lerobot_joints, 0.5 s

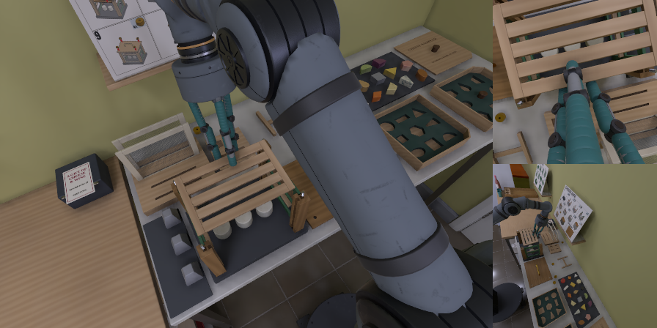R joints -60 55 52 53 -35 117 115, 516 192 231, -35 5 -93, -47 86 22, 30. Torso joints 855. Base. Camera 192 273 670, 53 -19 -82, -46 -89 -9
{"j1.pos": -59.6, "j2.pos": 54.7, "j3.pos": 51.6, "j4.pos": 53.2, "j5.pos": -34.7, "j6.pos": 117.3, "j7.pos": 114.6, "grip.pos": 23, "t1.pos": 854.8, "forward.pos": 0.0, "left.pos": 0.0, "turn_left.pos": 0.0}

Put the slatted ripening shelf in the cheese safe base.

{"j1.pos": -70.4, "j2.pos": 69.0, "j3.pos": 51.0, "j4.pos": 54.8, "j5.pos": -29.0, "j6.pos": 109.1, "j7.pos": 114.8, "grip.pos": 0, "t1.pos": 854.6, "forward.pos": 0.0, "left.pos": 0.0, "turn_left.pos": 0.0}
